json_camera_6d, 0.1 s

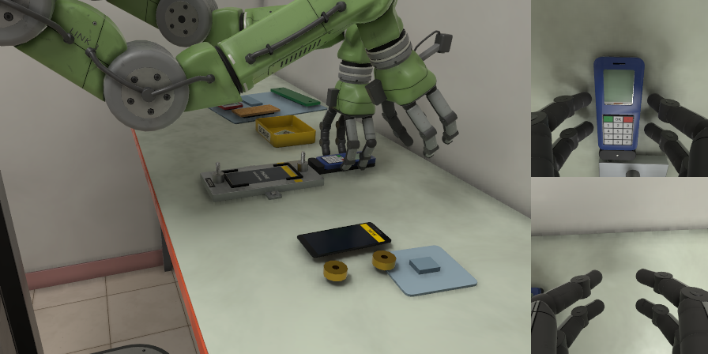R 253 -62 728, 49 71 50, 32 38 -87, 35, tips 18 -25 147, 18 26 147, -18 26 146, -18 -26 146. L 153 -40 904, -6 91 41, 35 40 -85, 59, tips 19 37 146, 18 -38 146, -18 -37 147, -18 37 146. Base. Camera 353, 1 -91 -41
{"right": {"position": [0.253, -0.062, 0.728], "rotation": [0.810, -0.585, 0.039, 0.319, 0.384, -0.866], "gripper": 0.035, "thumb": [0.018, -0.025, 0.147], "index": [0.018, 0.026, 0.147], "middle": [-0.018, 0.026, 0.146], "ring": [-0.018, -0.026, 0.146]}, "left": {"position": [0.153, -0.040, 0.904], "rotation": [0.937, -0.093, 0.338, 0.346, 0.399, -0.849], "gripper": 0.059, "thumb": [0.019, 0.037, 0.146], "index": [0.018, -0.038, 0.146], "middle": [-0.018, -0.037, 0.147], "ring": [-0.018, 0.037, 0.146]}, "base": [0.000, 0.000, 0.000]}

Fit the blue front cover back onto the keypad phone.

{"right": {"position": [0.253, -0.062, 0.729], "rotation": [0.810, -0.585, 0.039, 0.319, 0.384, -0.866], "gripper": 0.036, "thumb": [0.018, -0.026, 0.147], "index": [0.018, 0.026, 0.147], "middle": [-0.018, 0.026, 0.146], "ring": [-0.018, -0.026, 0.146]}, "left": {"position": [0.153, -0.051, 0.899], "rotation": [0.938, -0.118, 0.327, 0.346, 0.397, -0.850], "gripper": 0.058, "thumb": [0.019, 0.037, 0.146], "index": [0.018, -0.037, 0.147], "middle": [-0.018, -0.037, 0.147], "ring": [-0.018, 0.038, 0.146]}, "base": [0.000, 0.000, 0.000]}
